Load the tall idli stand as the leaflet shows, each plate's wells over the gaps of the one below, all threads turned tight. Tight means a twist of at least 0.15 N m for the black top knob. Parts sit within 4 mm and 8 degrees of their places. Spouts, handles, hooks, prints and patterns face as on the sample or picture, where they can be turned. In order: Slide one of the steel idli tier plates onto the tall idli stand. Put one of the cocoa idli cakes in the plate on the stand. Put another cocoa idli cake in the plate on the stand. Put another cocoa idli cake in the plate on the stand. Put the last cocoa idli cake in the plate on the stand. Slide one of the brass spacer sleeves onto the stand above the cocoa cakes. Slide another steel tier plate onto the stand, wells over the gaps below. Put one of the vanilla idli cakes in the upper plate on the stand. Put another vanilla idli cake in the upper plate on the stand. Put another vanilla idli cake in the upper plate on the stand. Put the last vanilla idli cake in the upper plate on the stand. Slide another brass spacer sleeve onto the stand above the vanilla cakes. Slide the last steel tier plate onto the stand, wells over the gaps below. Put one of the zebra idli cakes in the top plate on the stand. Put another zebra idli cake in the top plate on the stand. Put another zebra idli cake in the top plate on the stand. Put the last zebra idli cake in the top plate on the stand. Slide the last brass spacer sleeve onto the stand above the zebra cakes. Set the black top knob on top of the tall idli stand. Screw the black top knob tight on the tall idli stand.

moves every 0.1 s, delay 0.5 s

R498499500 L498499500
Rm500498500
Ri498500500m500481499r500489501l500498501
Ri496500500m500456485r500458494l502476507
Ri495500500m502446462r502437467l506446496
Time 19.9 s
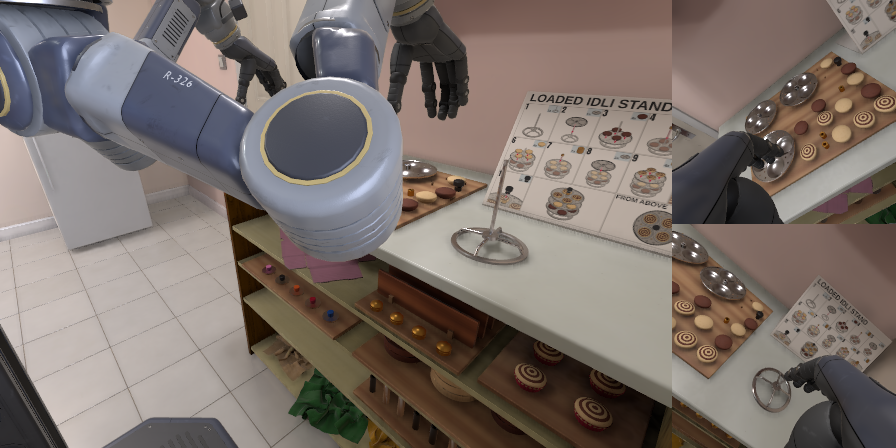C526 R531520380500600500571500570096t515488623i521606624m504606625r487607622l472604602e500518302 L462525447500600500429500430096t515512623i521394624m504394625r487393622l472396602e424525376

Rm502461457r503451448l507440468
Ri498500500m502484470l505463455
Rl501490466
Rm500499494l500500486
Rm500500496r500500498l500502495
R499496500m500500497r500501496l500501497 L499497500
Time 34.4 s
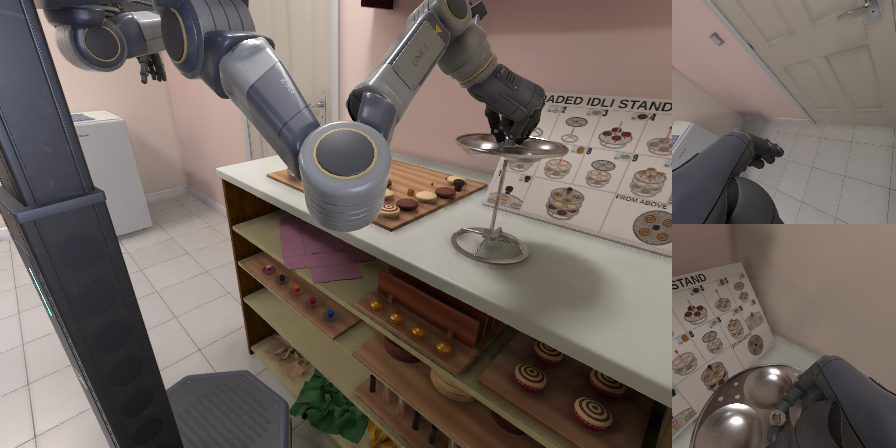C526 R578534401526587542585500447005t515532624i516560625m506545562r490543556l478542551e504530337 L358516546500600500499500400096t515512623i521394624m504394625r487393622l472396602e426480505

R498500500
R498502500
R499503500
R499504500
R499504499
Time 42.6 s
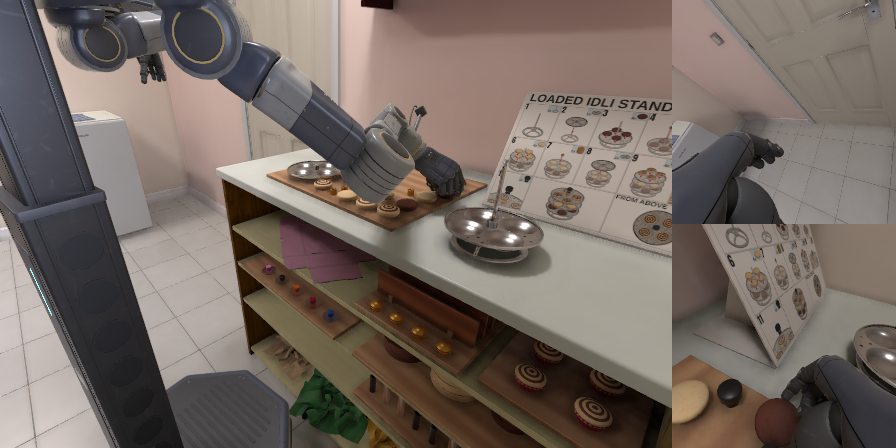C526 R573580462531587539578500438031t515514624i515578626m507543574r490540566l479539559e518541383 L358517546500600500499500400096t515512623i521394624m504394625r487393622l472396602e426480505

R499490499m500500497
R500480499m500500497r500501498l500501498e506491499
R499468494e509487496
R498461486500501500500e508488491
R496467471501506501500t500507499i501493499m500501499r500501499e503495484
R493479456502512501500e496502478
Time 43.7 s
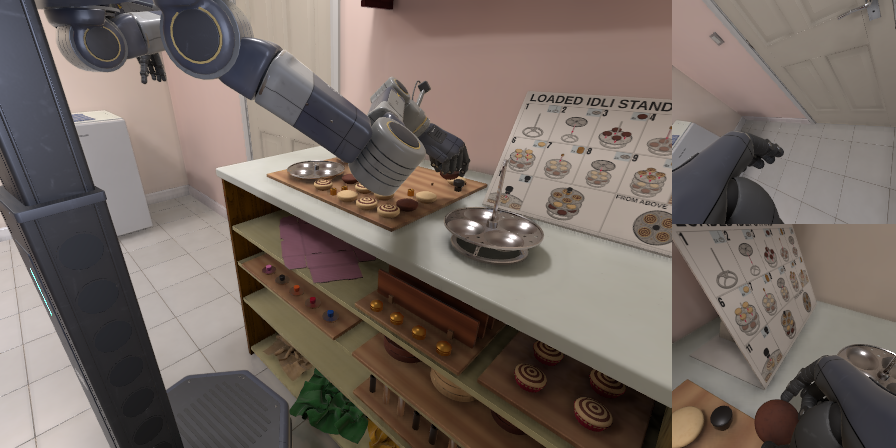C526 R572564455532587538576500435028t515516624i515576626m507544567r490541559l479540554e521536378 L358517546500600500499500400096t515512623i521394624m504394625r487393622l472396602e426480505

R492499446501513501500e479508472
R493504449501513501500e477509475
R494510454501512501500e475510479
R495520472501507501500e478511487
R498525489500503500500e484510495
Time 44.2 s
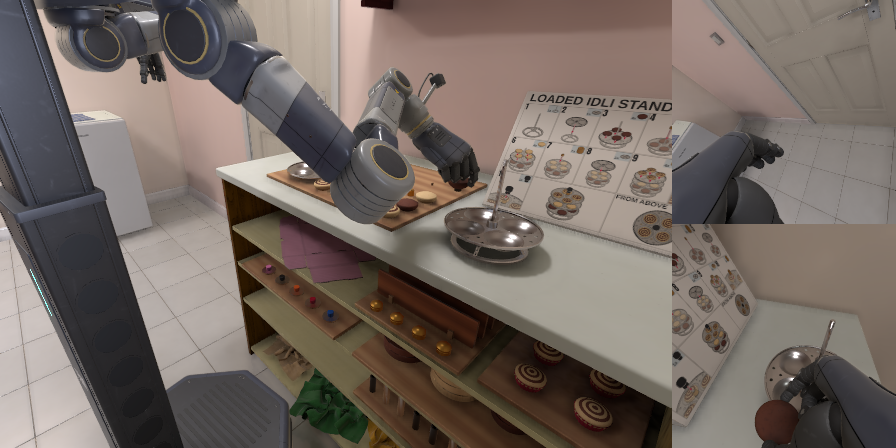C526 R568561426540586531556504417027t515517624i515575625m507544566r490542559l479540554e513541362 L358517546500600500499500400096t515512623i521394624m504394625r487393622l472396602e426480505

R499522498e491507500
R499515500
R499507500
hold
hold
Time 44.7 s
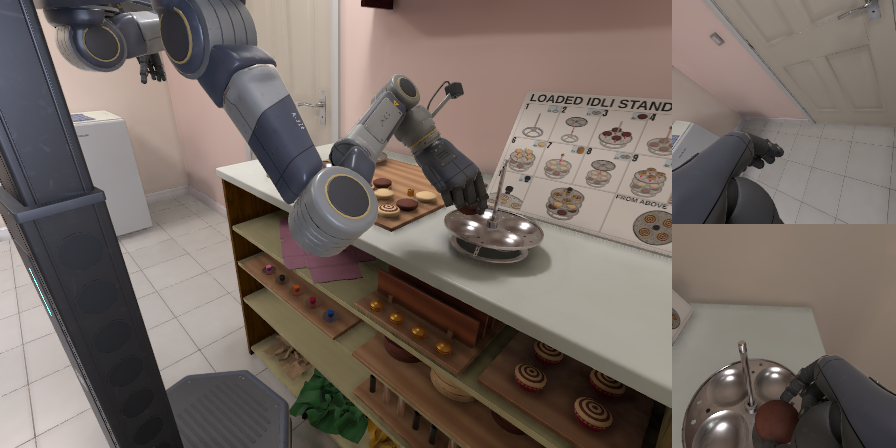C526 R565566401544586525537507407027t515517624i515575625m507544566r490542559l479540554e499547349 L358516546500600500499500400096t515512623i521394624m504394625r487393622l472396602e426480505

hold
R499500500t500504500i501496500
R499501499t500501500i500499500
R499500499t500499500i500501500
R499498499t500498500i500502500
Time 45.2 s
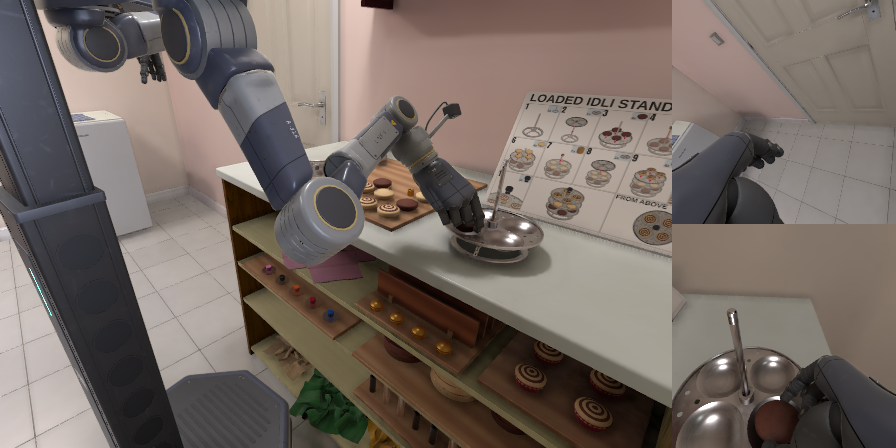C526 R565573401544586524536507407027t515518624i515575625m507544566r490542559l479540554e496549349 L358517546500600500499500400096t515512623i521394624m504394625r487393622l472396602e426480505

R499495500t500497500i500503500
R499492500t500496500i500504500
R499487500t500489500i500512500m500499504r500500502l500500502
R499481500t500489500i500512500m500499505l500499504
R495473506500498500500i500508500m500500506e515489503
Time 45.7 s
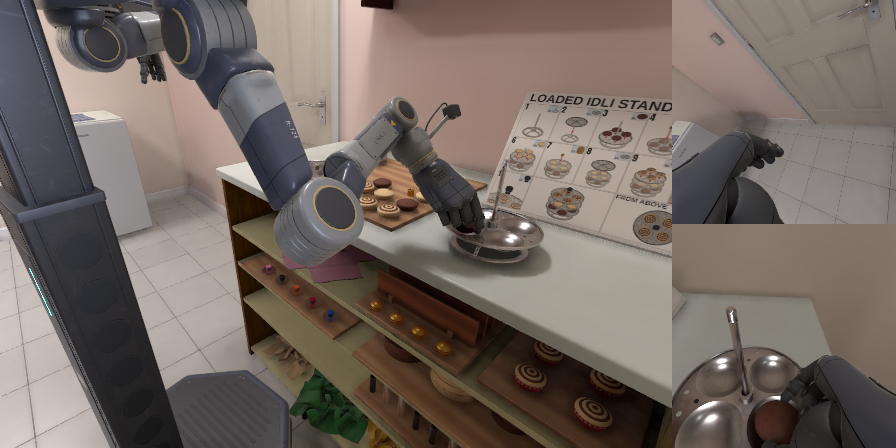C526 R565573401544586524536507407029t515516624i515576625m507544566r490542559l479540554e496549349 L358517546500600500499500400096t515512623i521394624m504394625r487393622l472396602e426480505

R490469514499495500500t500497500r499500502l501499503e520487507
R483477526498490501500m500500503l500500502e519491512
R477490537497486501500r500500502l500500502e517495516
R474497543496484501500r500500502e516497520
R473500544496483501500r500500502e515498523
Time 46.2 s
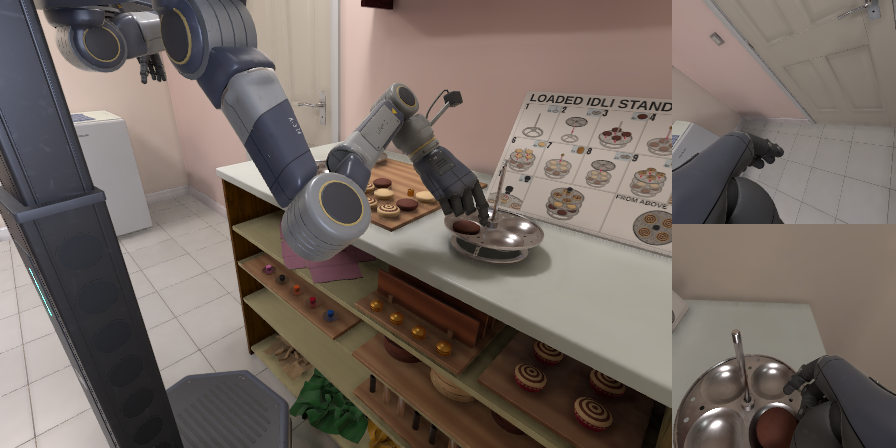C526 R565566401544586524537507407046t515505624i515589626m507543570r490542561l479540556e498548349 L358517546500600500499500400096t515512623i521394624m504394625r487393622l472396602e426480505

R472501545496483501500e516496525
R472502545497483502500r500499501e521488526
R473502545497483502500r500499501e523483528
R473501544497483501500e518487532
R473501545497483501500e513492536
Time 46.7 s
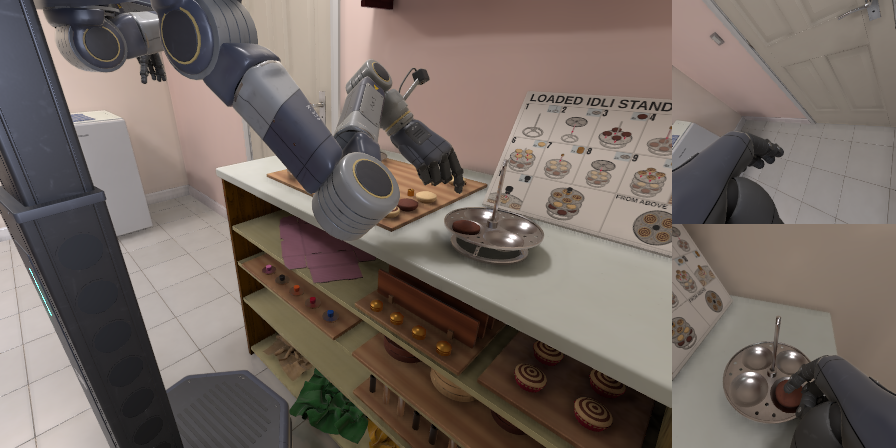C526 R554558420537589528557503418048t515503624i515590626m507543574r490541564l478539559e508543356 L358517546500600500499500400096t515512623i521394624m504394625r487393622l472396602e426480505

R472501545496483501500r500500501e510494538
R472501545496483502500e506494539
R473501545497483502500e503494539
R473502545497483501500e502493538
R473502544497483501500e500492538
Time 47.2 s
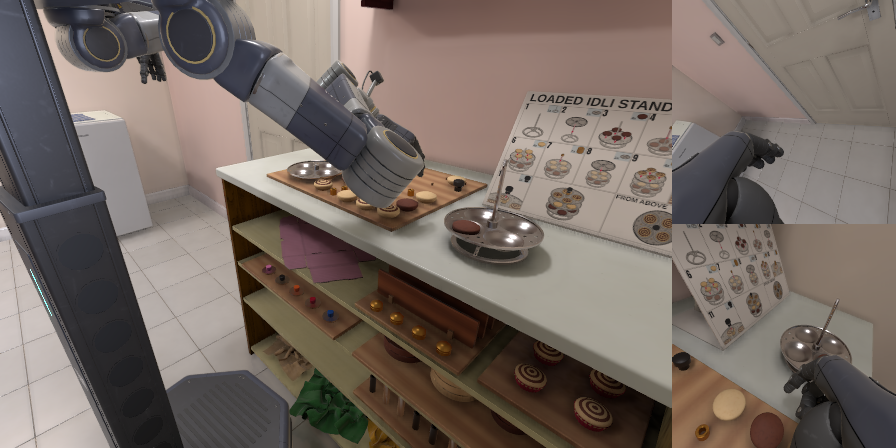C526 R539560445525592532580499440048t515503624i515590626m507543574r490540565l478539560e518538371 L358517546500600500499500400096t515512623i521394624m504394625r487393622l472396602e426480505

R474503543497483501500e498492534
R475506541497483501500e496493531
R480513532497484502500e496496520
R487519522497486502500
R494520511498489501500
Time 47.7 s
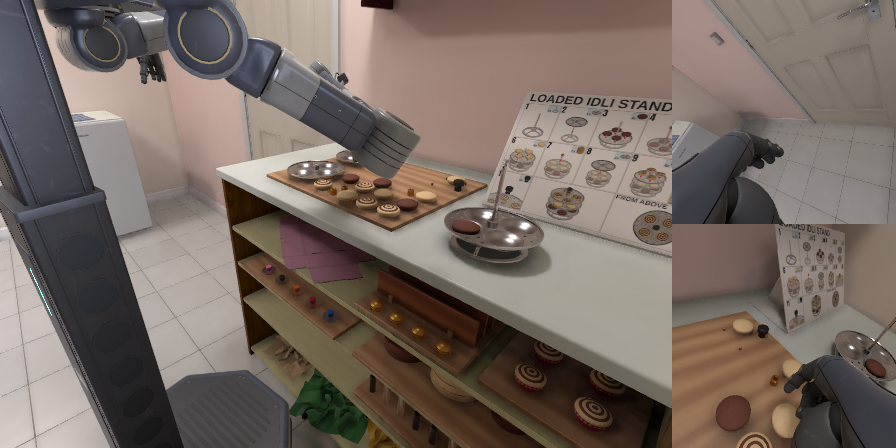C526 R524561471512594531595498469048t515503624i515590626m507543574r490540566l478539560e522534393 L358517546500600500499500400096t515512623i521394624m504394625r487393622l472396602e426480505

R498517503499493500500
R500509499500496500500
hold
hold
R499499499
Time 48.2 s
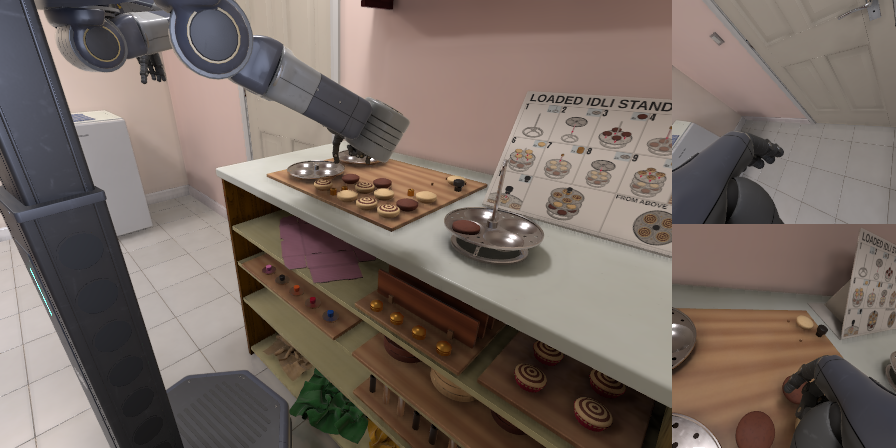C526 R513568489501597526600500498048t515503624i515590626m507543574r490540566l478539560e520531407 L357517547500600500499500400096t515512623i521394624m504394625r487393622l472396602e426480505

R499500499t500504500i500497500
R499504501t500505500i500496500
R500509502t500505500i500496500
R499513502t500505500i500496500
R499514503t500504500i500496500
R500512503t500504500i500496500e498502503
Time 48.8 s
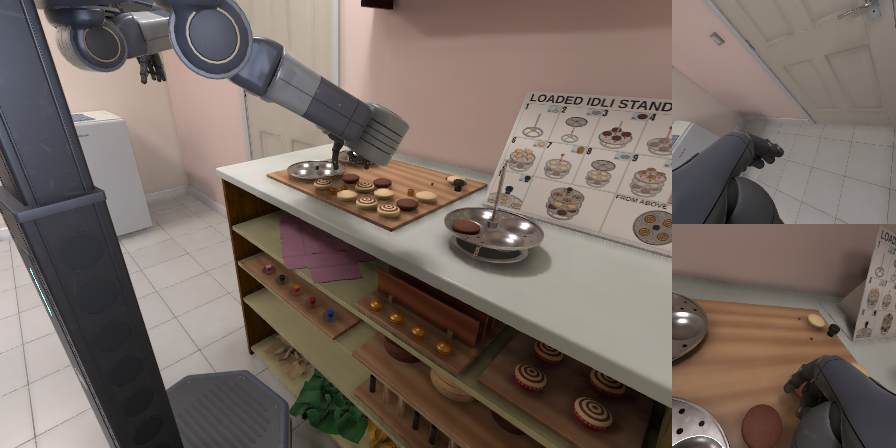C526 R513572490499597525600500503048t515503624i515590626m507543574r490540566l478539560e520533406 L358517546500600500499500400096t515512623i521394624m504394625r487393622l472396602e426480505

R499509502t500504500i500496500e499500502
R499505501i500496500
Rt500503500i500495500
Rt500503500i500495500
Rt500499500i500499500
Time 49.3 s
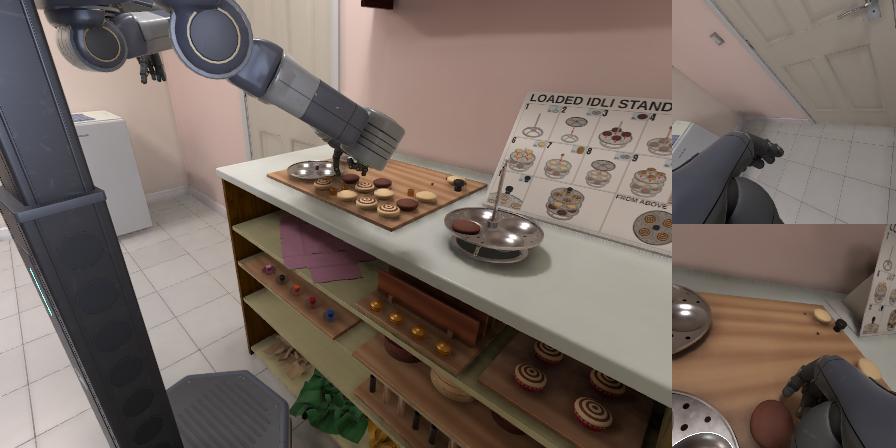C526 R513578491499597525600500503037t515511624i515583626m507543574r490540566l478539560e518535406 L358517546500600500499500400096t515512623i521394624m504394625r487393622l472396602e426480505

Rt500504500i500496500m500500499r500500499
Rt500506499i500495499m500500497r500500497l501500497
Rt500507499i500494499
Rt501507499i501494499m500500497r500500497
Rm500500497r500500497l500500498
R500498499t500506500m500500497l500500498
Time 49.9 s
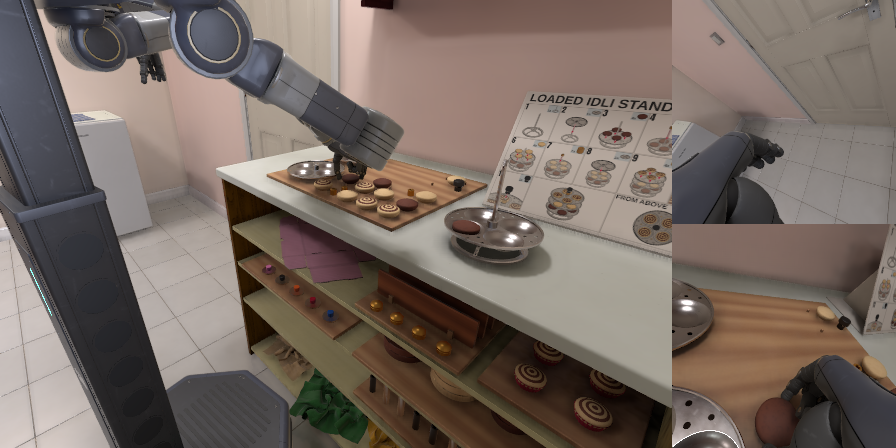C526 R512580492500597525600500503032t515514624i515578626m507543574r490540566l478539560e518535407 L358517546500600500499500400096t515512623i521394624m504394625r487393622l472396602e426480505

R500491499m500500497r500501497l500501498
R500481498
R502469496
R507461492e511484498
R516462482500496501500e516483482
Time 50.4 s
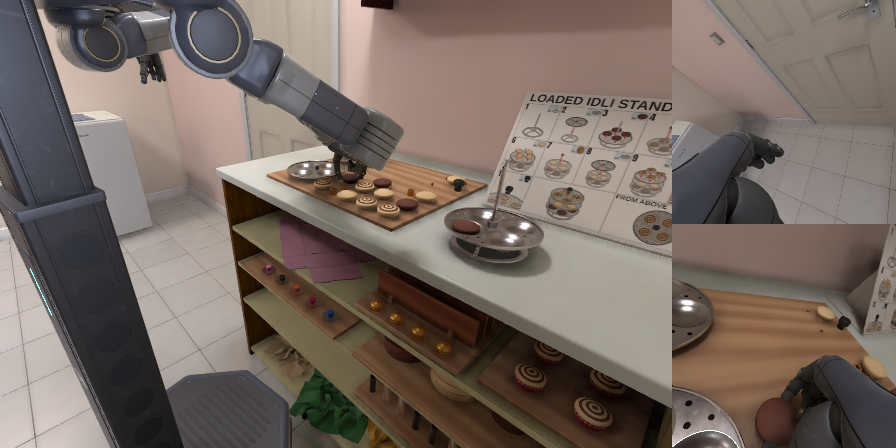C526 R512580492499597525600500503029t515516624i515577625m507544570r490540562l479539556e518535407 L358517546500600500499500400096t515512623i521394624m504394625r487393622l472396602e426480505

R525468471500491501500e517487462
R531477464500489501500t500506499i500494499m500501499r500501499l500501499e514491449
R534483461500489501500e509493444
R535485461500489501500e503494444
R535485462499489501500e499493445
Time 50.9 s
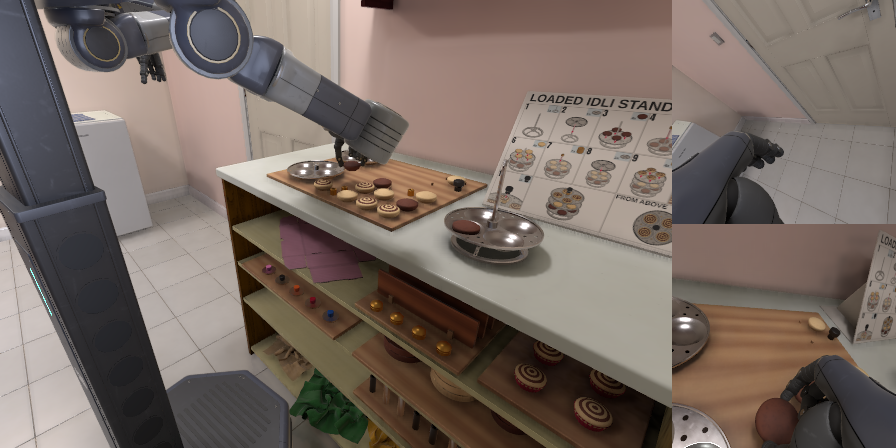C526 R514567491500597526600500503028t515517624i515576625m507544567r490541560l479540554e521531407 L357517546500600500499500400096t515512623i521394624m504394625r487393622l472396602e426480505

R534486462499489501500e494493448
R534486462500490500500e491493452
R534485462500490500500e489493457
R534485461500489501500e487494463
R535486461499489501500e488493468
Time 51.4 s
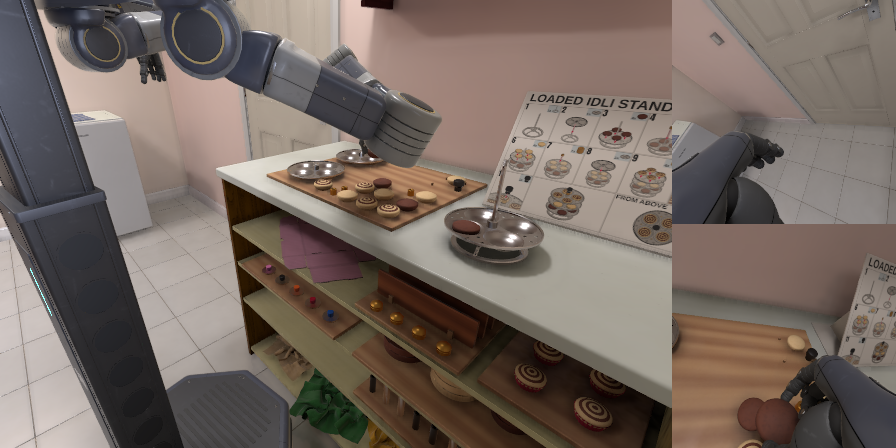C526 R528556474494597525598501520028t515517624i515575625m507544566r490542559l478541553e526526379 L358517546500600500499500400096t515512623i521394624m504394625r487393622l472396602e426480505

R534486462499489500500e490492475
R534486462500489500500e491492480
R534485462500489501500e493493485
R533485462499489501500e497491491
R533486462499489500500e501489495
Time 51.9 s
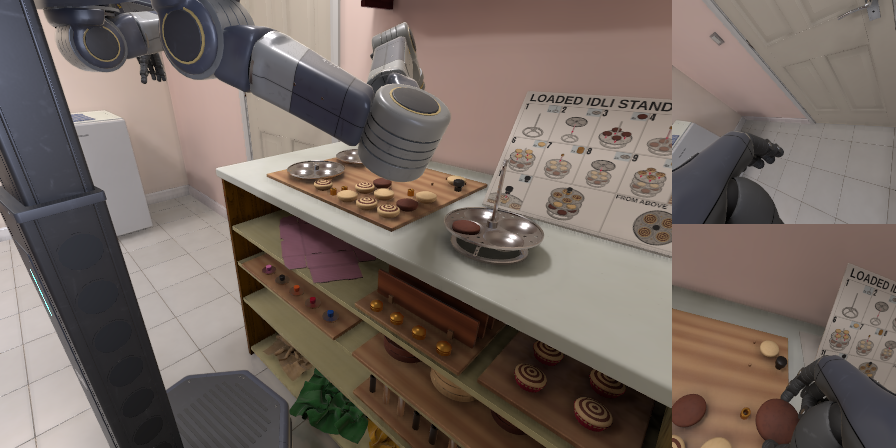C526 R549547451487597522591503541027t515518624i515575625m507545566r490542559l478541553e521522354 L358516546500600500499500400096t515512623i521394624m504394625r487393622l472396602e426480505

R534486462499489500500e504488499
R534486462499489500500e507485503
R533486462500489500500e510483507
R532491463500489500500e511483510
R526509470499491500500
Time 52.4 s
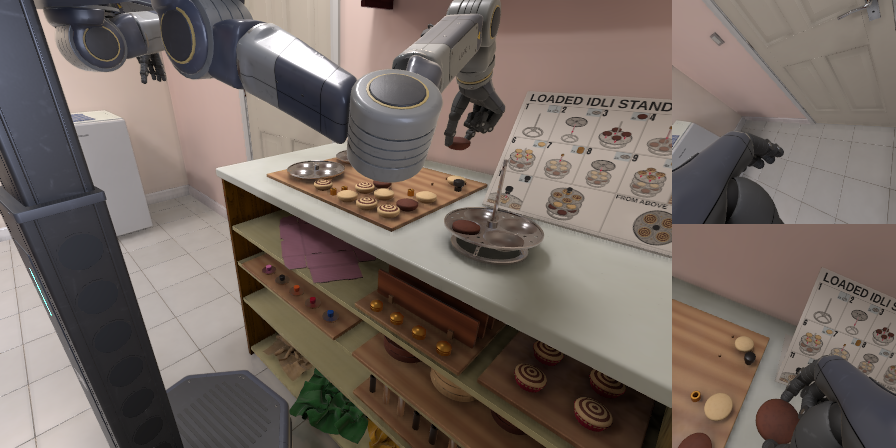C526 R568540429481597518581505559027t515518624i515575625m507545566r490542559l478541553e516517343 L358516546500600500499500400096t515512623i521394624m504394625r487393622l472396602e426480505

R519529478499494500500
R509544488
R502550496
R498551499e495524503
R498548500e495521504
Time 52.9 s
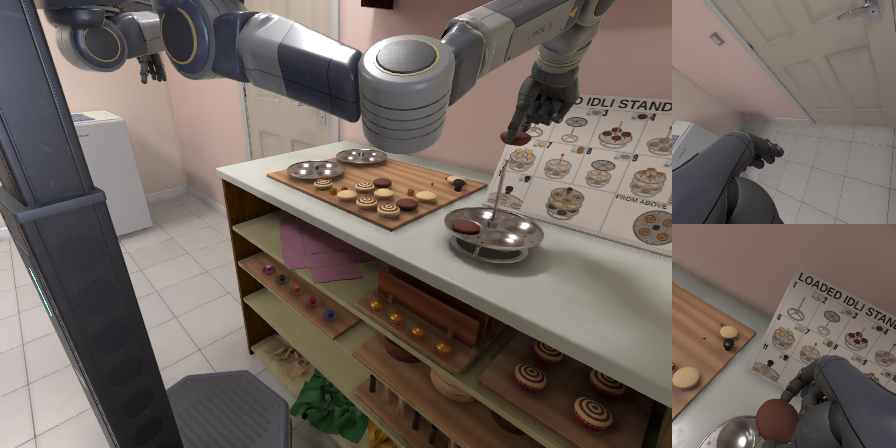C526 R585533410477596514568506573027t515518624i515575625m507545566r490542559l478541553e520509345 L358516546500600500499500400096t515512623i521394624m504394625r487393622l472396602e426480505

R498540500e497517505
R498531500
R499521500
R499513500
R498505500
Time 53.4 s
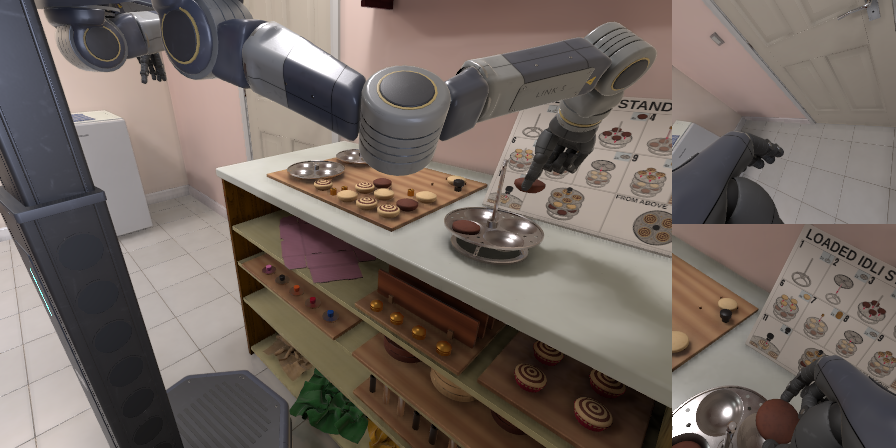C526 R592556402475596511562507578027t515518624i515575625m507545566r490542559l478541553e519519348 L358516546500600500499500400096t515512623i521394624m504394625r487393622l472396602e426480505

hold
R499498499500499500500
R499499499
hold
hold
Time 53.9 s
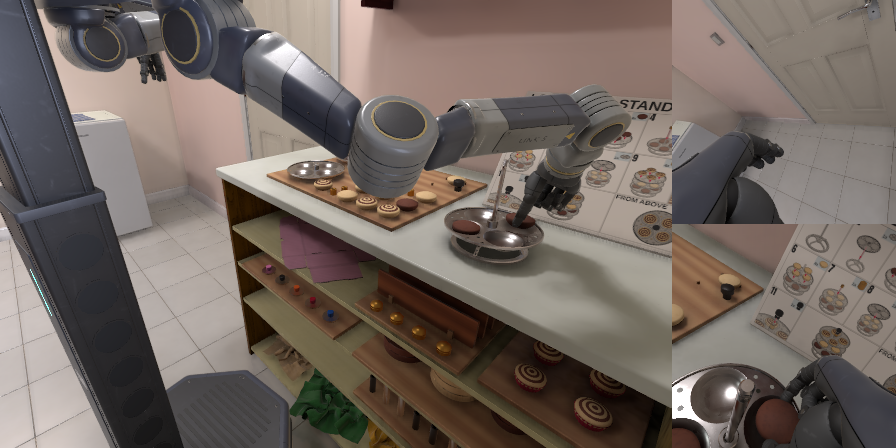C526 R592572402476596511563507578026t515518624i515575625m507545566r490542559l478541553e517526350 L358516546500600500499500400096t515512623i521394624m504394625r487393622l472396602e426480505

hold
R498498500
R498498501
hold
hold
hold
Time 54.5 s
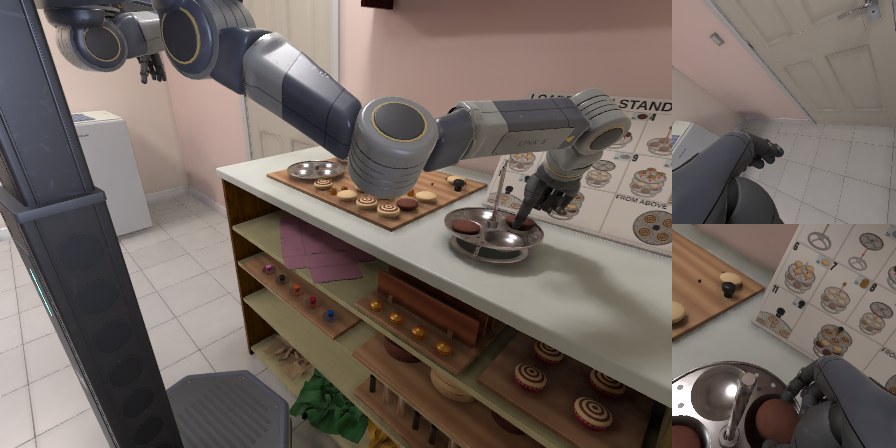C526 R592573402475596511562507578026t515518624i515575625m507545566r490542559l478541553e517526351 L358516546500600500499500400096t515512623i521394624m504394625r487393622l472396602e426480505

R498500499t500503500i501497500
R498501499t500499500i500499500
R499500499t500498500i500502500
R499497499t500497500i500503500
R499494500t500497500i500504500
R498492500t500493500i500508500m500500502r500500502l500500501
R498486500t500489500i500511500m500499505r500498503l501498503
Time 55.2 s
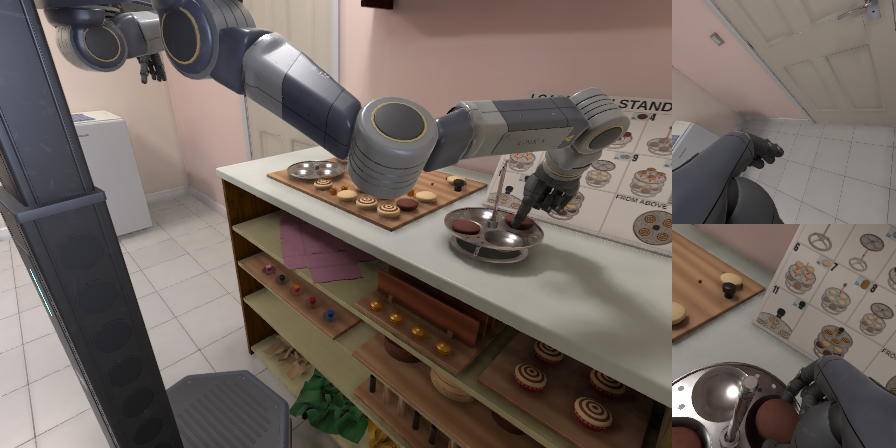C526 R592573402475596511562507578027t515518624i515575625m507545566r490542559l478541553e517526351 L358516546500600500499500400096t515512623i521394624m504394625r487393622l472396602e426480505

R499479499i500509500m500500505r500498504
R499468499i500505500m500499505r500498503l500500502
R498457500r500500502l500500502e506479495
R498449500t500499500m500500502r500500502e507474495
R498446500r500500502l500499503e508473498
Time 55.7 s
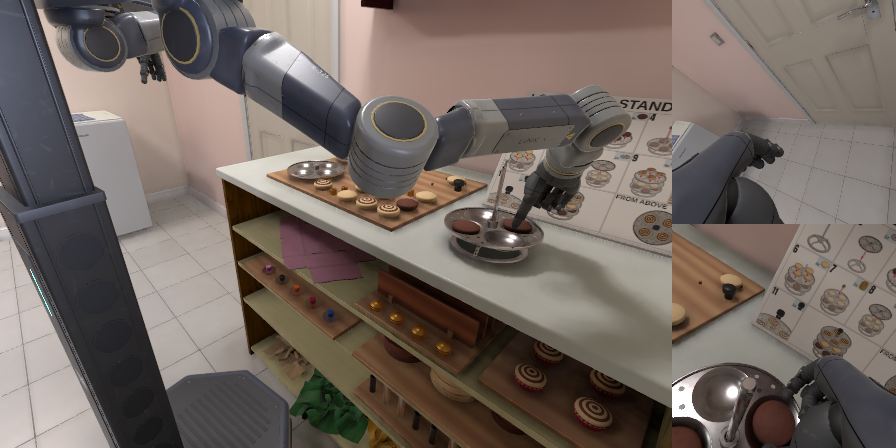C526 R592571402475596511562507578034t515513624i515581625m507544566r490542559l478541554e517525350 L358516546500600500499500400096t515512623i521394624m504394625r487393622l472396602e426480505

R498445502r500500502l500500502e507473500
R495449506m500500501e508474502
R486466519500498500500e504488503
R476486533501496500500e501502503
R471504540501495500500e499511503
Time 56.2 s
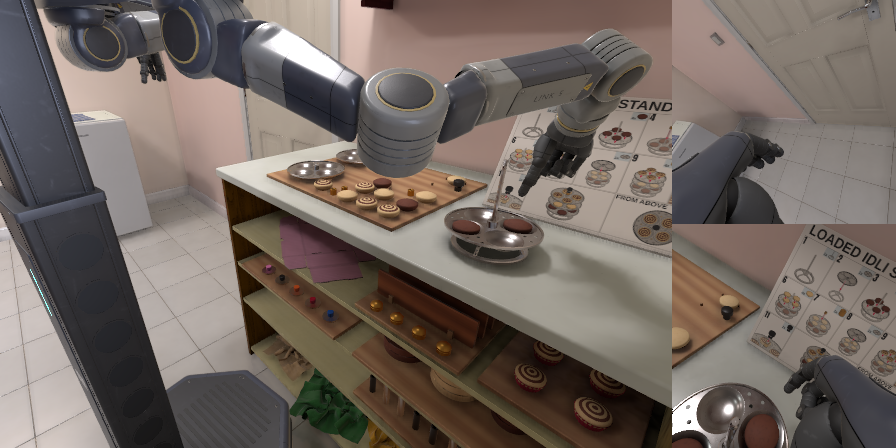C526 R592552402476596511562507578047t515504624i515590625m507543573r490540564l479540558e519517348 L358516546500600500499500400096t515512623i521394624m504394625r487393622l472396602e426480505

R470514541501495500500e499515505
R470518541501495500500e499517507
R470518541501495499500e500517509
R469517542501495499500e501515511
R469517542501495500500e502513513
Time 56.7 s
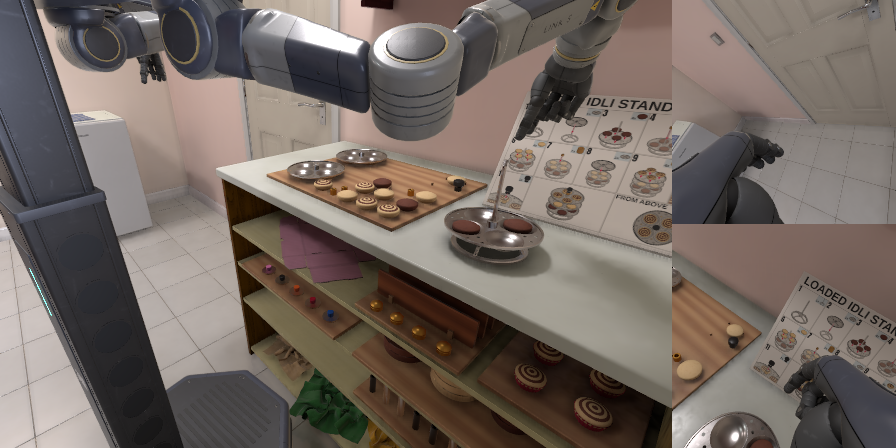C526 R586532410476596511560506580048t515503624i515590625m507544574r490540566l478539559e522508348 L358516546500600500499500400096t515512623i521394624m504394625r487393622l472396602e426480505

R470517542501495500500e503513516
R470517541501496499500e503513517
R470517541502496499500e504510519
R470517541502495500500
R470517541501495500500
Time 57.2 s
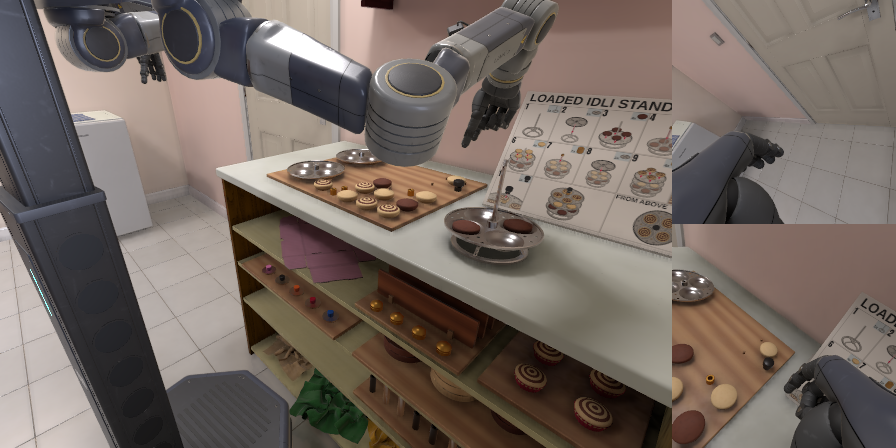C526 R571541434476597509552505585048t515503624i515590625m507544574r490540566l478539560e522516352 L358516546500600500499500400096t515512623i521394624m504394625r487393622l472396602e426480505

R470518541501495499500
R471518541501495499500e504507527
R472520539501495499500e503506527
R477526532501495499500e499510523
R482530523502496500500e495514518
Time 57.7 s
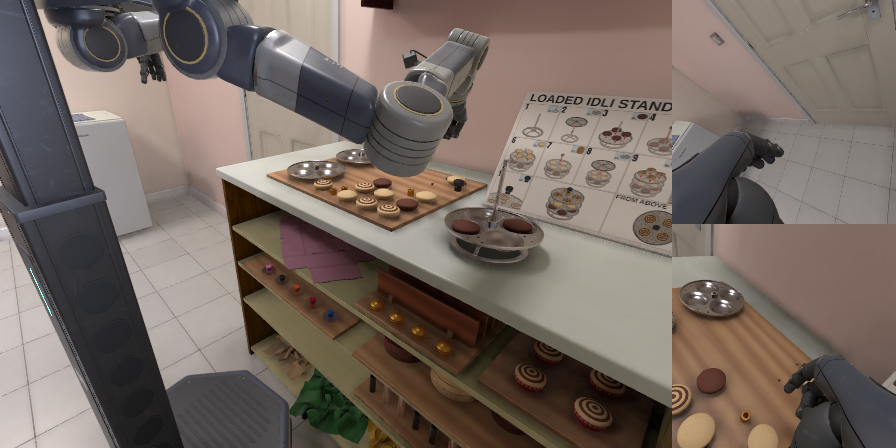C526 R555551457475596509544503590048t515503624i515590625m507544574r490540566l479539560e524523361 L358516546500600500499500400096t515512623i521394624m504394625r487393622l472396602e426480505

R490526512501497500500
R496519504501498499500
R498510500
hold
R500499499
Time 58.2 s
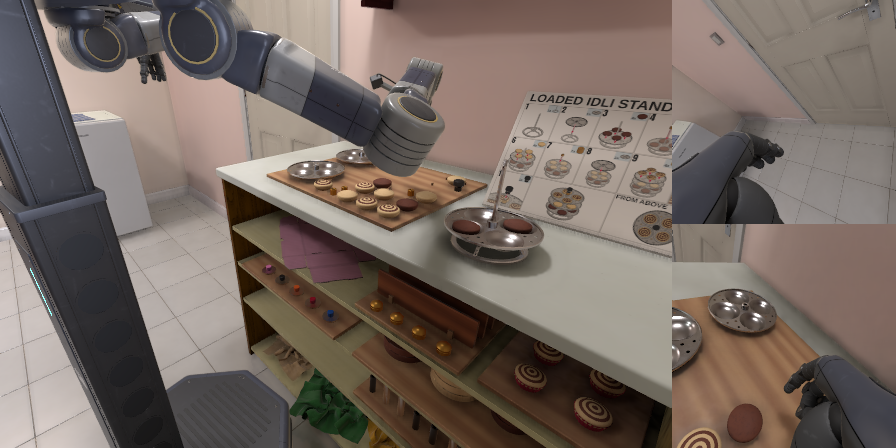C526 R540563479475597508535501594048t515503624i515590625m507544574r490540566l479539560e525527375 L358517546500600500499500400096t515512623i521394624m504394625r487393622l472396602e426480505

hold
R499500500t500505500i500495500
R497504499t500506500i500494500
R495509499i500494500
R495511499t500505500i500494500
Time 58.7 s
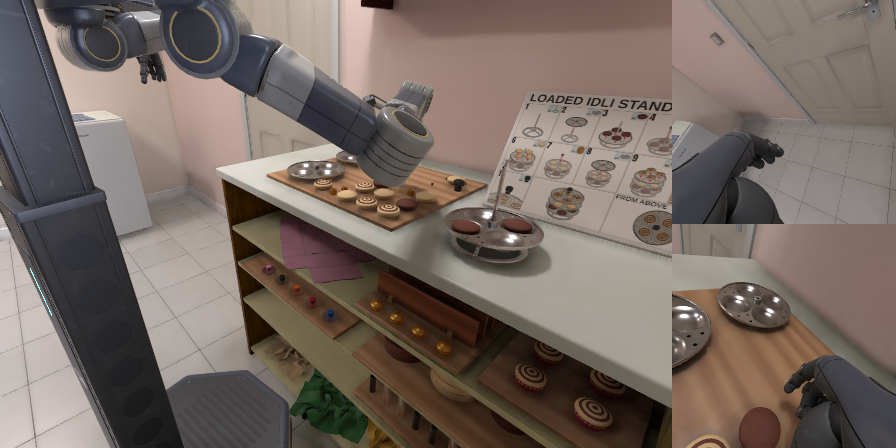C526 R538572482476597508532500595048t515503624i515590625m507544574r490540566l479539560e523532378 L358517546500600500499500400096t515512623i521394624m504394625r487393622l472396602e426480505

R495512498t500504500i500494500
R495512498t500504500i500495500
R495510499t500504500i500495500
R497506499t500504500i500495500
Rt500504500i500496500
Rt500503500m500500499
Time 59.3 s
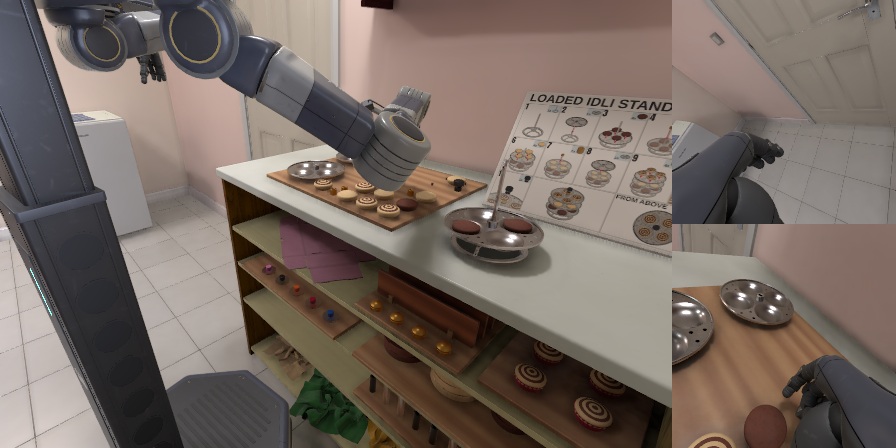C526 R537575482476597509532500595038t515510624i515582625m507544574r490540566l479539560e522534378 L358517546500600500499500400096t515512623i521394624m504394625r487393622l472396602e426480505

Rt501505500i501495500m500500497r500500497l500500498
hold
Rt501506499i501493499m500500497r500500497l501500497
Rt500506499m500500497r500500497
Ri500494499m500500497l501501498
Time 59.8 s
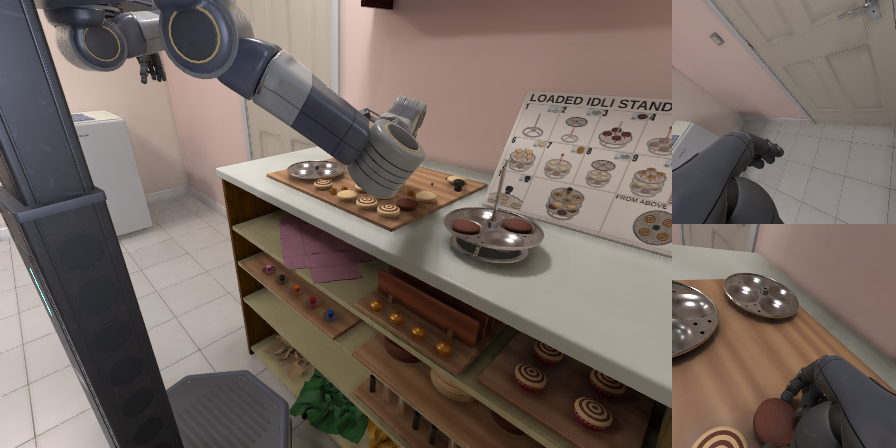C526 R535579482476597509532499595030t515514624i515576625m507544574r490540566l479539560e520536377 L358517546500600500499500400096t515512623i521394624m504394625r487393622l472396602e426480505

Rm500500497r500501498l500500498
R499498499
R499491499t500505500m500500498r499501498l500501498
R499480499e507489500
R501467496e511483498
R505458489e510481494
R511460476500504501500t500506499i500494499r500501500e506484483
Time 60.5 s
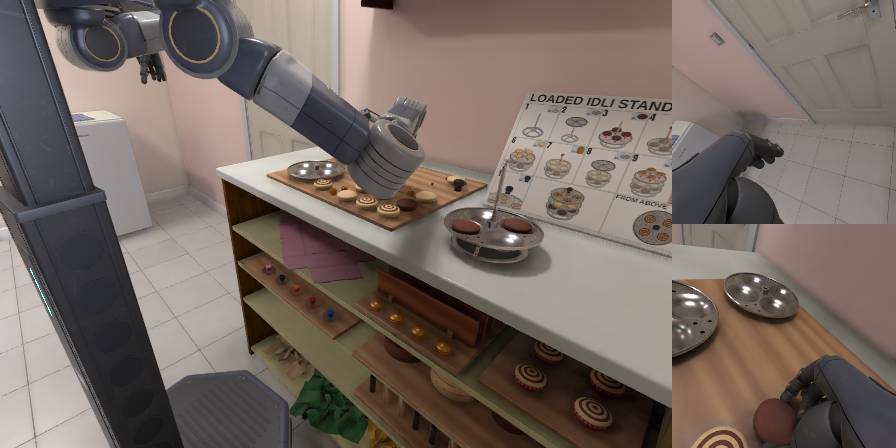C526 R535580482476597509532500595028t515516624i515575625m507544568r490540561l479540555e520536377 L358517546500600500499500400096t515512623i521394624m504394625r487393622l472396602e426480505

R517467463499509501500
R521475455499511501500
R522480452499511501500
R522483452499510501500e491494467
R522483452499510501500e490492469
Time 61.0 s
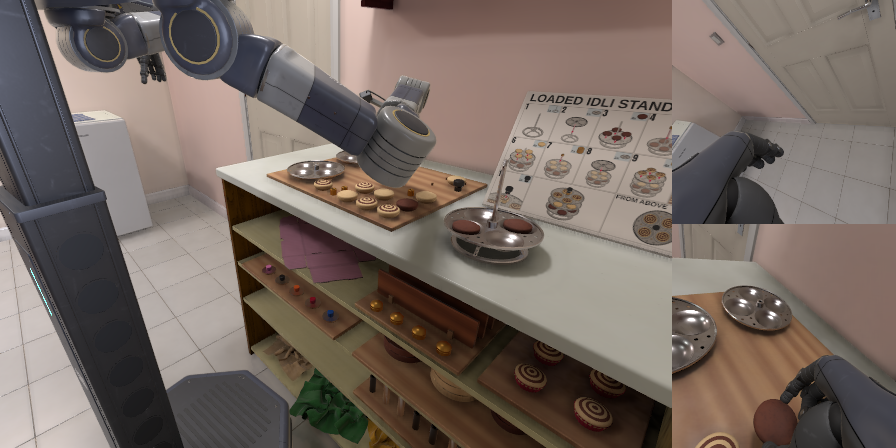C526 R536567480476597508532500595028t515516624i515574625m507544566r490541559l479541553e524530375 L358517546500600500499500400096t515512623i521394624m504394625r487393622l472396602e426480505

R522483452499510501500e489493472
R522483452499510501500e489493474
R523483452499510500500e489492476
R522483453499510500500e489491478
R522483452498510501500
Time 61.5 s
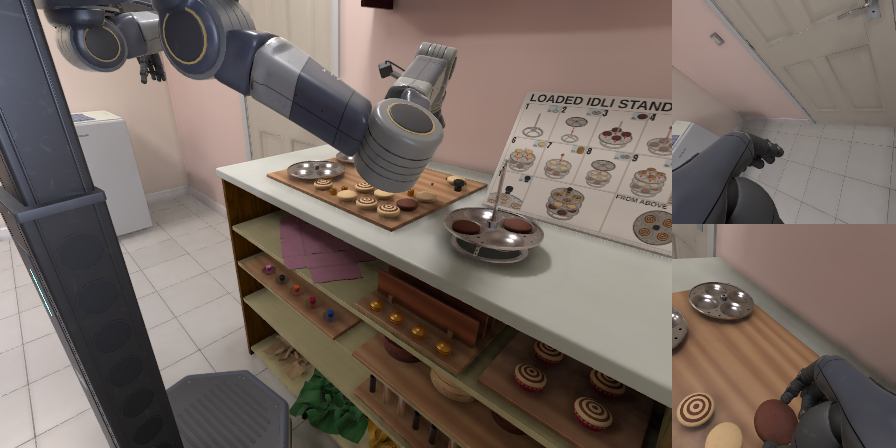C526 R547553456476596512549501587027t515517624i514574625m507544566r490542559l479541553e520526357 L358516546500600500499500400096t515512623i521394624m504394625r487393622l472396602e426480505

R522483452498510501500
R522483452499510501500
R522483453499510500500e492488485
R522483453499510500500e493485486
R522486453499510501500e494487489
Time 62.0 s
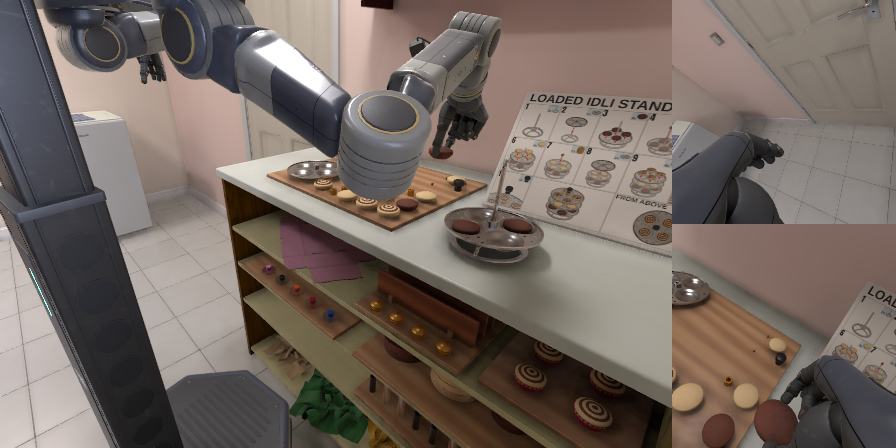C526 R560544430478596515565503576027t515517624i514574625m507544566r490542559l479541553e513523342 L358516546500600500499500400096t515512623i521394624m504394625r487393622l472396602e426480505

R519501458499509501500e493497492
R515520465499508500500e490508494
R508538480e489519498
R502549494e488526502
R499554500e489528505
